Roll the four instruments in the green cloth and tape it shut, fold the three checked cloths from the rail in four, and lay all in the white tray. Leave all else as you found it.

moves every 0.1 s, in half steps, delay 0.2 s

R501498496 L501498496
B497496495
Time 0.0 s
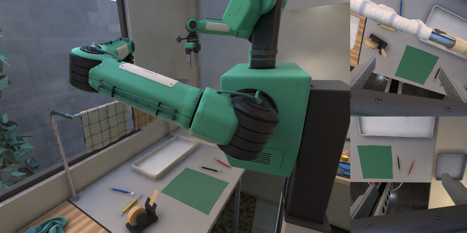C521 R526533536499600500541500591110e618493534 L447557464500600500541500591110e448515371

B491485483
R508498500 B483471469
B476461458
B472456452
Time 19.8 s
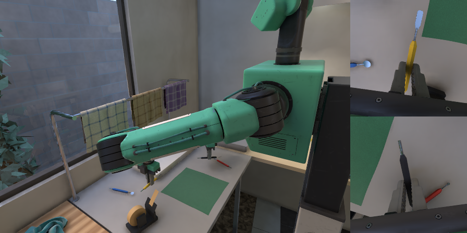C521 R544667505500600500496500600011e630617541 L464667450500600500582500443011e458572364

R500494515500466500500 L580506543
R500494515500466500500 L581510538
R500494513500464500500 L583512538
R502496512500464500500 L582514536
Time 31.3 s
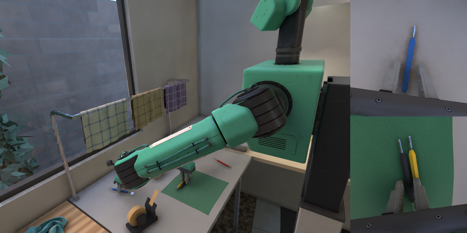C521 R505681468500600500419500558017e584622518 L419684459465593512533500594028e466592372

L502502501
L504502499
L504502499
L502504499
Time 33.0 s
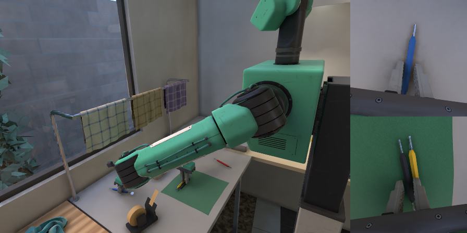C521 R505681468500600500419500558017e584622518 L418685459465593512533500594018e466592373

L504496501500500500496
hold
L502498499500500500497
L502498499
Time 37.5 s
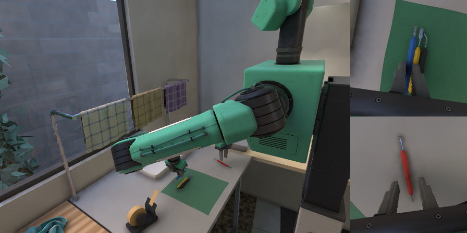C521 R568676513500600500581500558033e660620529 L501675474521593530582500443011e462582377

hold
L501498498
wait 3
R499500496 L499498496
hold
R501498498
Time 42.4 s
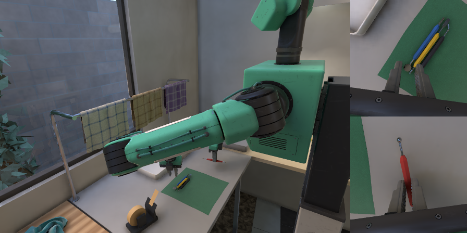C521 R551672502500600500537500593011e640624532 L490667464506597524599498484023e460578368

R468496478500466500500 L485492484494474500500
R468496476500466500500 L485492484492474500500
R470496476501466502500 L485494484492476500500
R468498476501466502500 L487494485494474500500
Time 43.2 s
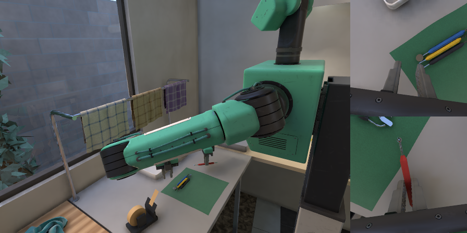C521 R537671493500600500486500599011e622624532 L483664457498599515597498524029e460577364

R467500473500466500500 L492496488495470497500
R467502473500466500500 L492498488495470497500
R466504471501466502500 L493496490495470497500
R468504470501466502500 L495496491494470495500
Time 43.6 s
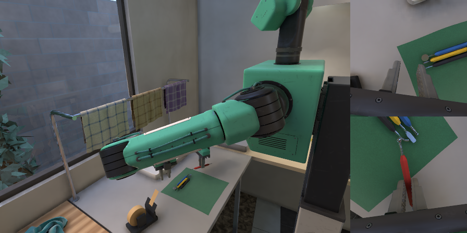C521 R530671487500600500461500592011e612624531 L480664454497599510589499545029e460577364

R468504470500466500500 L498498492494470495500
R466504471500466500500 L498500492493470498500
R467504473498466501500 L496498493495470497500
R472502475498470501500 L496498493495472497500e499500504
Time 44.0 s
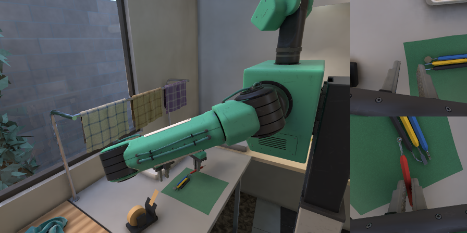C521 R522672481500600500438500579011e602623529 L479663452498600505577498564029e460578363

R477502478500474500500 L498498492495476497500e499498504
R482502482501482502500 L501498496498484499500
R489500491501488502500 L501498498499490498500
R498500494500494500500
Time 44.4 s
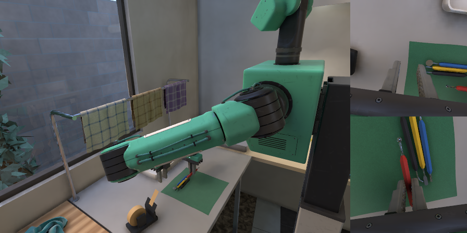C521 R515673475500600500422500563011e594621526 L477664451499600501562500579029e460578363

hold
hold
R502498501
hold
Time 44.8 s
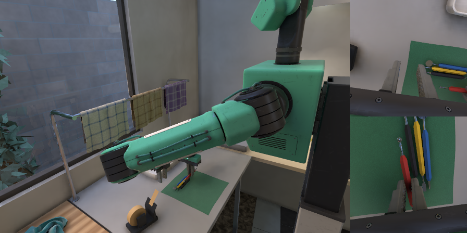C521 R514674474500600500419500558011e592621525 L477664450500600500558500581029e461579363

hold
R502498501 L502498501
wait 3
R501500498
R498502492
R493504485
R490508480
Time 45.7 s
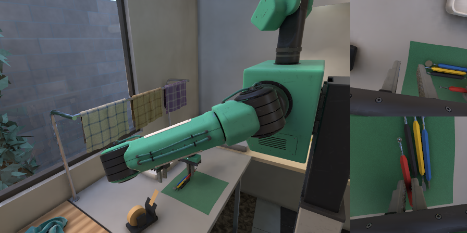C521 R513674474500600500419500558011e592621525 L477664451500600500558500581029e461579363

R487512477
R484516476
R487518479
R491518484
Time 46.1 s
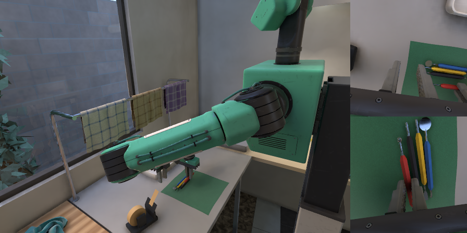C521 R511676470500600500419500558011e589622522 L477664451500600500558500581029e461579363

R498516492
R501510496 L504498501
R502504499
hold
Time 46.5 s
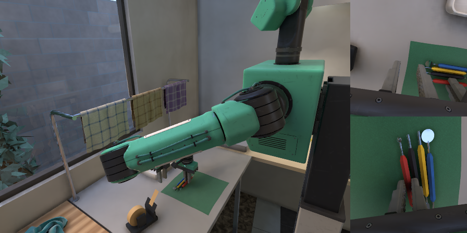C521 R509680467500600500419500558011e586623518 L477664451500600500558500581029e461579363

hold
R502498501500498500506
hold
hold
hold
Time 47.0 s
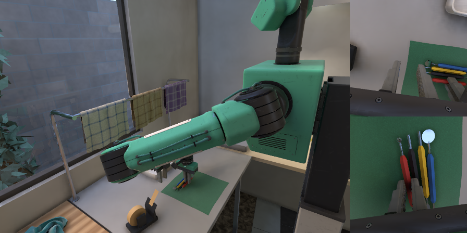C521 R508681467500600500419500558011e586623518 L478664451500600500558500581029e461579363

hold
hold
R505490503500502500500
R507480508500506500503
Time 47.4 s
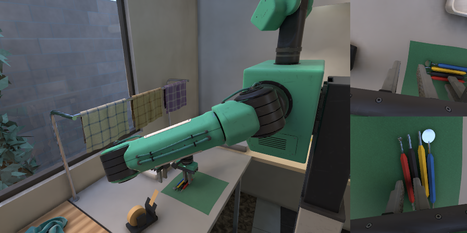C521 R508681467500600500418500558017e586623518 L478664451500600500558500581029e461579363

R510468518498512501500
R513460528498518501500e512490526
R516464537500528500500
R517474541502534499504
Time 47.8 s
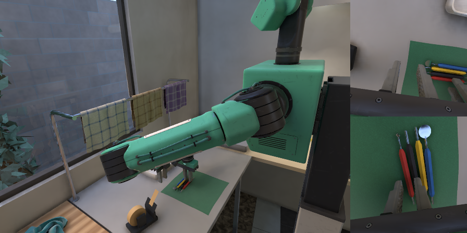C521 R509677469500600500421500561020e588623520 L478664451500600500558500581029e461579363

R514482540500536500500
R514486538500536500500
R514488538500534500500
R512490538500534500500
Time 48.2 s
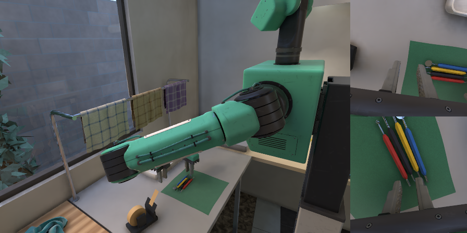C521 R512671477500600500437500578024e593622525 L478664451500600500558500581029e461579363

R511492536500536500500
R511494534502536499504
R507494529502536499500
R506496527500536500500
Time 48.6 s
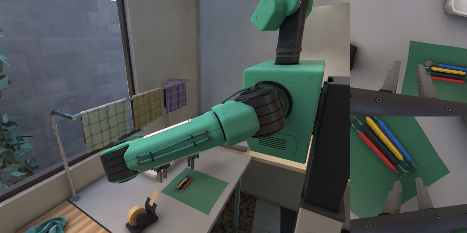C521 R515669485500600499460501592024e598623527 L478664451500600500558500581029e461579363

R505498524500534500500
R503498522500534500500
R500500519500536500500
R498500515502536499503
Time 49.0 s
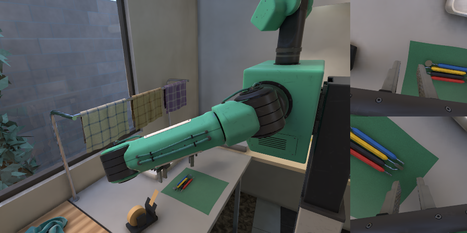C521 R516669491500600499483501599028e602624527 L478664451500600500558500581029e461579363

R496502514502536499500
R495502512500536500500
R495504510501536502500
R494504508502536501500
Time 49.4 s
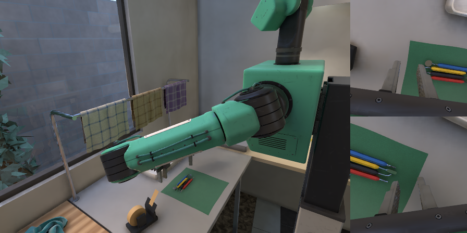C521 R515669495500600500513500599031e603626525 L478664451500600500558500581029e461579363

R492504509500534500500
R492504509500534500500
R494504508500532500500
R495504506500526500500
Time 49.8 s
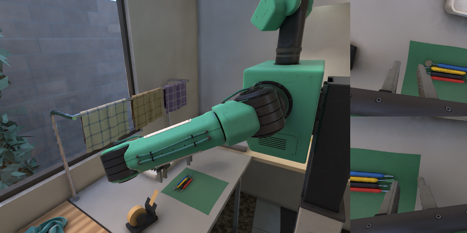C521 R513670497500600499539501592031e603628521 L478664451500600500558500581029e461579363

R497502503500520500500 L502498499
R499500502500512500500
hold
hold
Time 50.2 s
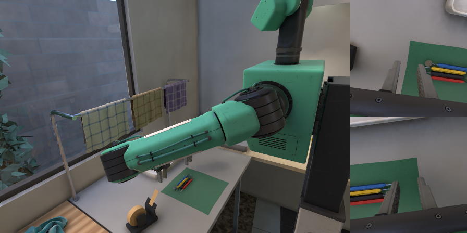C521 R512671499500600499556501583031e602630518 L478664451500600500558500581029e461579363

hold
R500500500 L502504501
R498504501502500501500 L502510506
R494508502 L502520512
R491512505 L501530516
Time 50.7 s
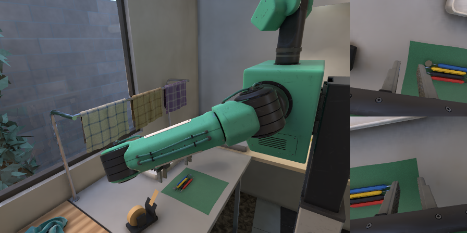C521 R511671499500600499558501581031e602630518 L478664451500600500558500581029e461579363

R487516506 L500538521499498502500
R487520506 L501544523
R487524504 L503548522
R489526505 L501548518e511522530
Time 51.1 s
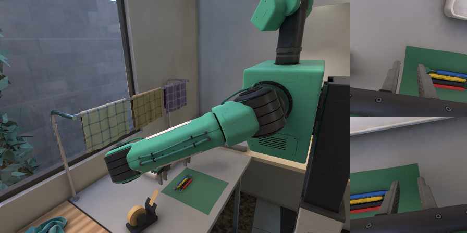C521 R510674500500600500558500581031e601630518 L477669454500600500558500581029e462583368

R493530504 L500544513e510518524
R498530501 L500536506
R499522498 L501526502
R500512500 L502514501
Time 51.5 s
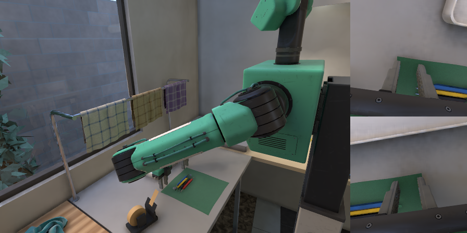C521 R506680501500600500558500581031e599630516 L477681459500600499558501582029e464588374

L502506499
hold
R502498499
hold
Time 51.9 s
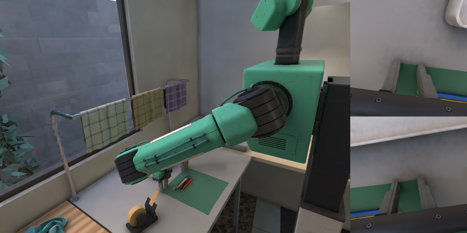C521 R506684501500600500558500581031e599631515 L477685459500600500558501582029e465590375

hold
R502500499 L502500499
R502504499 L502502499
R502504499 L502504499
R502506499502500499500 L502504499
L502506499
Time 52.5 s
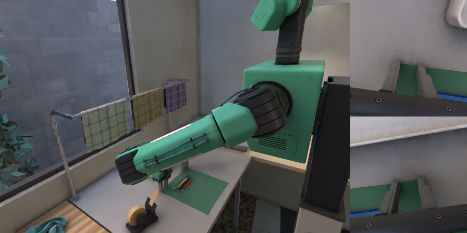C521 R506684501500600500558500581031e599631515 L477686459499600500558501582029e465591375

R502504499500500500493 L502506499500500500496
L502506501
R501504498500500500496 L502506501500500500494
R501506498 L504506501
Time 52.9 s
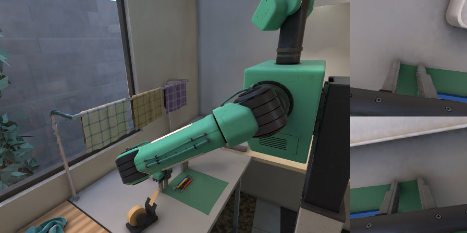C521 R506684501499600500558500581024e599631515 L477686459499600500558500582025e466591375

R499504496501500498495 L504504501498500501496
R499504496 L505504503
R501504496500500500496 L505504503500500500495
R501504496 L506504505
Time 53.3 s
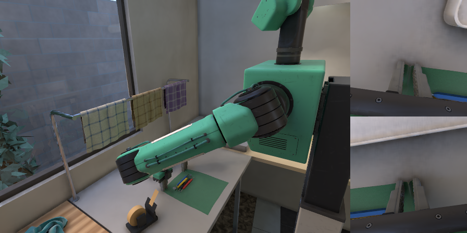C521 R505684500499600500558500581016e598631514 L478686460499600500558500582016e466591376

R501504496500500500495 L505504503500500500496
R498504494 L507504504
R498504494502500499497 L507504504500500500497
hold
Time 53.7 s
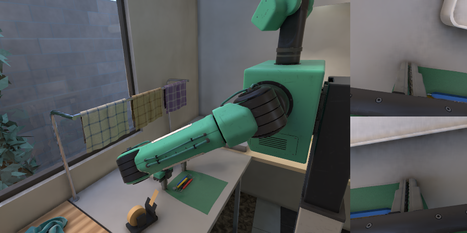C521 R504684499499600500558500581004e597631514 L478686461499600500558500582004e466591377

hold
hold
R503506497
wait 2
R504504499 L504502501
R505500496501500502500 L504500501503500503500
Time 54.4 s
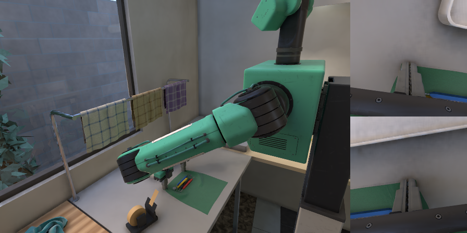C521 R504684499499600501558499581002e597631513 L479686461499600500558500582002e466591377

R507494496504500505500 L506494498504500507500
R509486495505500509500 L508486493507500508500
R509480495508500512500 L510480493510500512500
R511478495511500515500 L510478493511500515500
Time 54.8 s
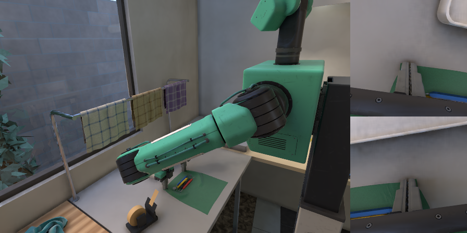C521 R504684498497600503558500581002e598632514 L479685461496600502558501582002e466591376

R512480492511498515500 L512480492511502515500
R512482492511500515500 L514482492511502515500
R512486492511500515500 L514486492511500515500
R514488490511500515500 L514488492511500515500
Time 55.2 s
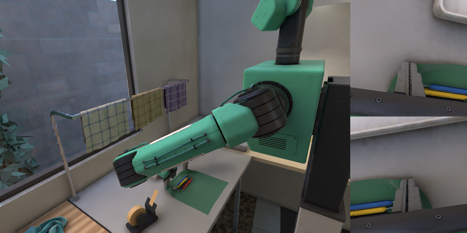C521 R506680497487599509558500581002e604633515 L481681460487599509558500581002e465590372

R516488491512500517500 L514488490511500515500
R515490489512500517500 L515490489512500517500e502504487
R515492489511500515500 L518494490512500517500
R515496489511500515500 L518496490511500515500
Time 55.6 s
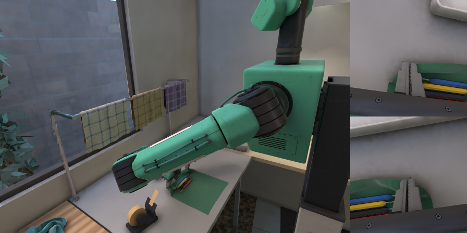C521 R509677495474595518558500581002e611634515 L484678458474595519558500581002e465591367

R516498491511500515500 L515498489511500515500
R517500488511498515500 L515500487512500517500
R517502488512498517500 L517502488511500515500
R517504488512500517500 L517502488511500515500
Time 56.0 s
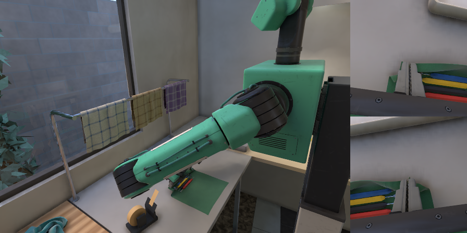C521 R512676493464589526558500581002e618636515 L487678455463589527558500581002e467594364

R517504487512500517500 L517506488512500517500
R517506488511500515500 L517508488512500517500e511520496
R516508491511500515500 L517508488511500515500
R515510489511500515500e524502495 L516508491510500514500
